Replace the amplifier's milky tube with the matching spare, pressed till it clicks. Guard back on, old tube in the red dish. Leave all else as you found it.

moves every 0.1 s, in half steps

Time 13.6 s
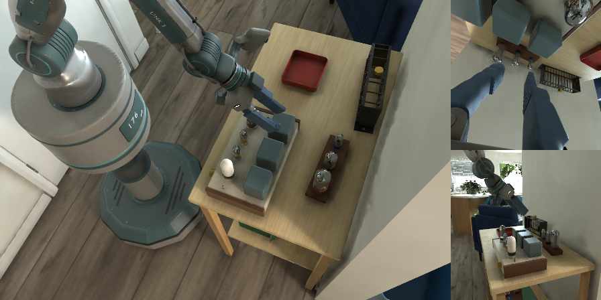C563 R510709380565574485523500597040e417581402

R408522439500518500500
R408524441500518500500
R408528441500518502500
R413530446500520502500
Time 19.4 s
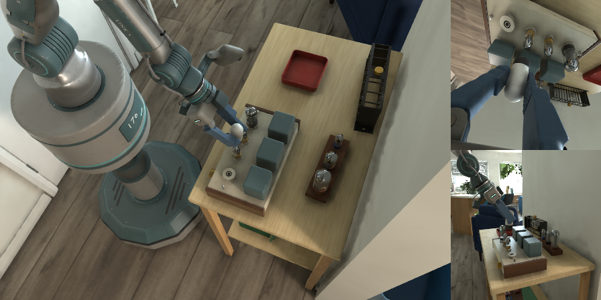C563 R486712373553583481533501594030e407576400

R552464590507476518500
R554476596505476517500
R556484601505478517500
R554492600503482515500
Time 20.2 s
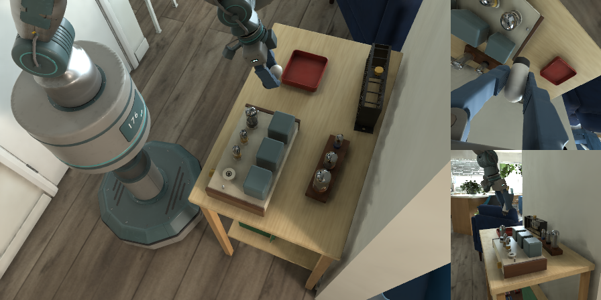C563 R509708412532595496508501600030e420581414

R550532587503494517500
R547540585503498515500
R545546582503498515500
R544552578503500515500
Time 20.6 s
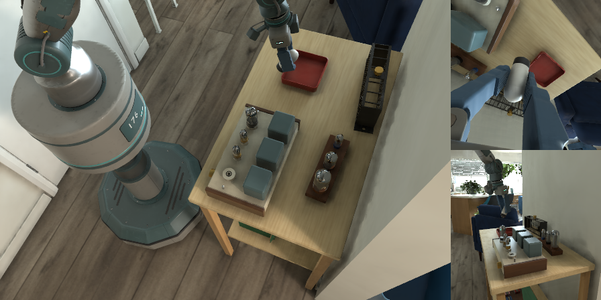C563 R520717431520598498505501600030e435593423

R541558573503502515500
R539562571503502515500
R538564567501504515500
R535564562501506515500
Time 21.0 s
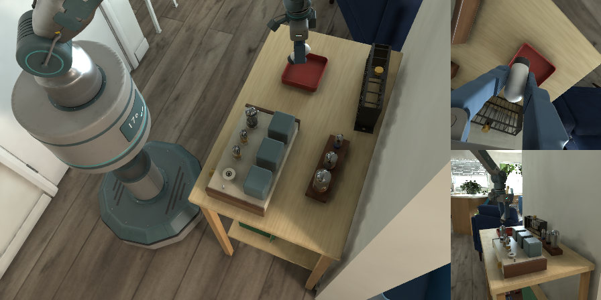C563 R528729445509600499507500600030e449611432

R530560555502508511500
R519542538503510507500
R510522520504512503500
R503506507502508500500
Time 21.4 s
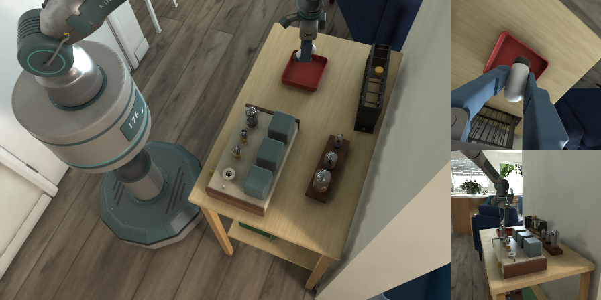C563 R535741456500600500515500599030e456625436

hold
hold
hold
hold
R497496495
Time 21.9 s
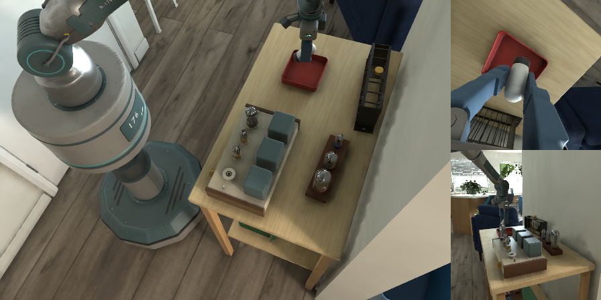C563 R535742456500600500516500599030e456626437

hold
hold
hold
R495510495500500500507
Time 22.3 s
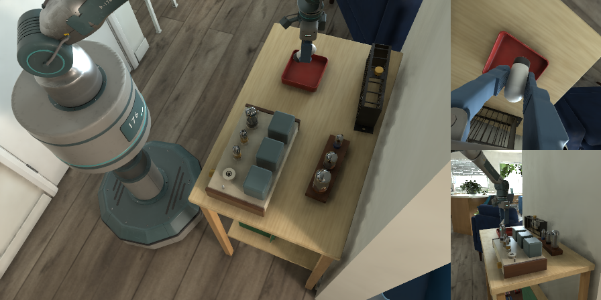C563 R535742456500600500516500599030e456626436

R491528492
R490542490
R490546490
R496536491500502498500
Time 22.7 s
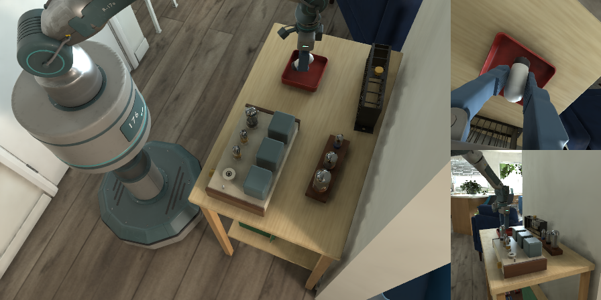C563 R533751454500600500516500599031e458629436

R499524494
R507512495
R511510496
R513516494500502500500
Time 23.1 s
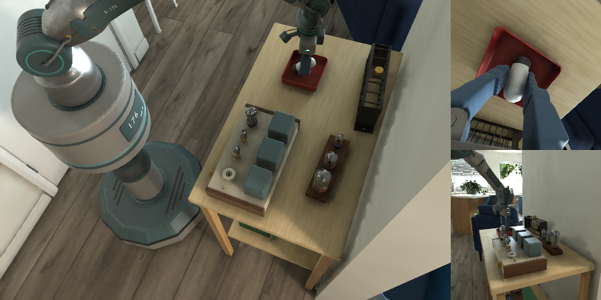C563 R535754453500600500517500599031e460633436

R513518494
R511518496
R507516497500500498510
R503508496500500498508
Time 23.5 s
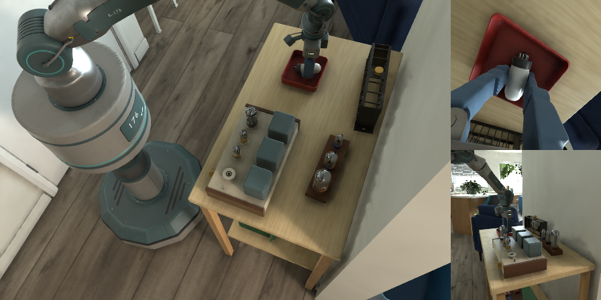C563 R538758453500600499518501598033e461638436

hold
hold
hold
R498496500
hold
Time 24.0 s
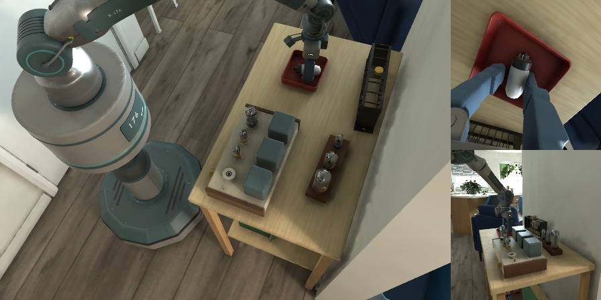C563 R538758453500600500518500598039e462639436

hold
hold
R498480502
R499458504
R500434492500500498500
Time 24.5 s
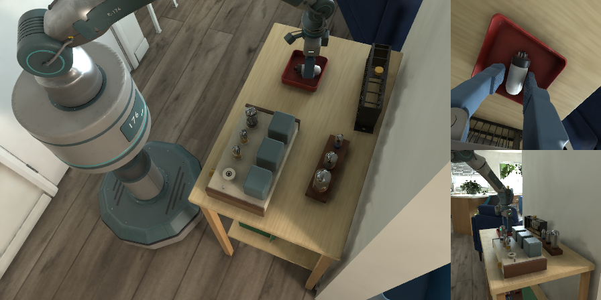C563 R538754453500600500518500598039e461636436

R499420473501500496500
R499426441500500492500
R500444414498502487500
R501458400497502485500
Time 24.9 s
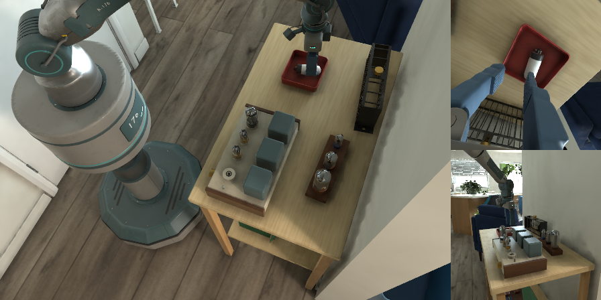C563 R539740442507600499518500598039e456622429

R500462398497502485500
R500472396496502487500
R500480394495504485500
R501490392495504485500
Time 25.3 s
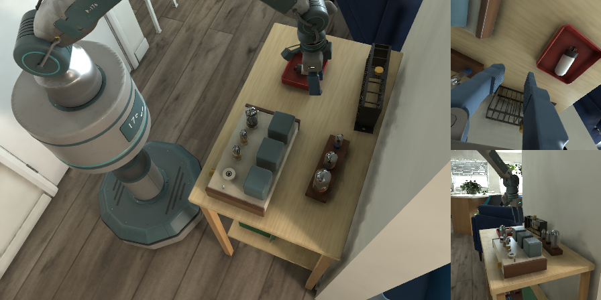C563 R539734419518598497520500598039e452613418

R501492392497504485500
R499496392497504485500
R499496392495504485500
R501496392495504485500
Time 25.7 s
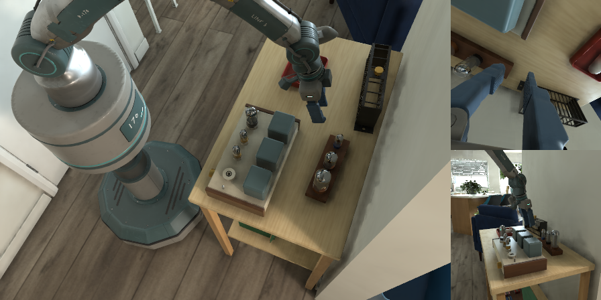C563 R540733396528596494523500597039e449609406

R500496394495504485500
R500496398494504487500
R500496408496504487500
R501496433498502489500
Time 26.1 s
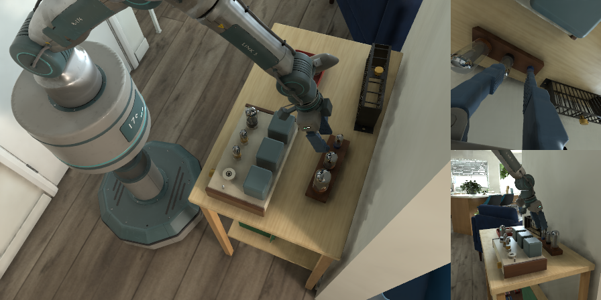C563 R540733376537593491525500597039e447609396

R498496457497502493500
R498496479
R498498491
hold
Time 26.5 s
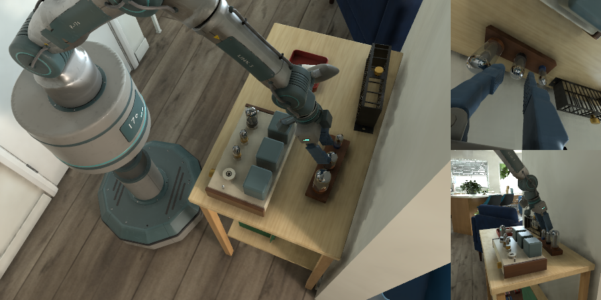C563 R540733367540591489526500597039e447609392

hold
hold
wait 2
R499496504
hold
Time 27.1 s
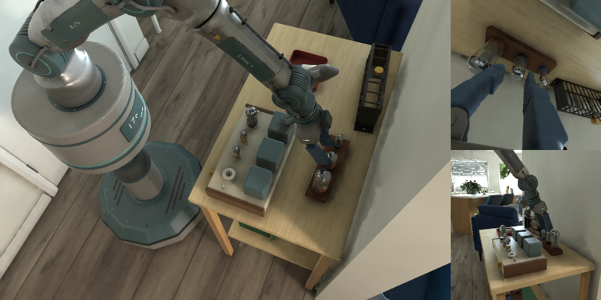C563 R540733367540591489526500597039e447609393

R497498504
R498498502
hold
hold
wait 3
